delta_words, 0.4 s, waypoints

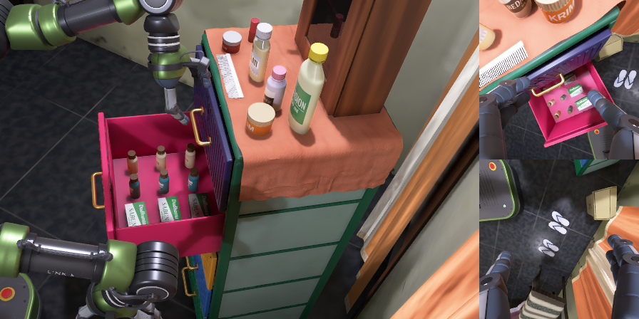R -122 967 366, 0 100 0, 100 0 2, 126, tips 0 -75 146, 12 74 147, -12 74 147. L -13 767 776, 41 91 11, -33 25 -91, 79, tips 0 49 146, 12 -48 147, -12 -48 147. Camera 1912, 9 77 63, 99 -11 0

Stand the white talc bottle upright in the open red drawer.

R right 0 tipaway 0 L right 135 up 85 away 27 tipnear 8 ccw 28 tipright 10 open 1t500500500i500500500m500500500
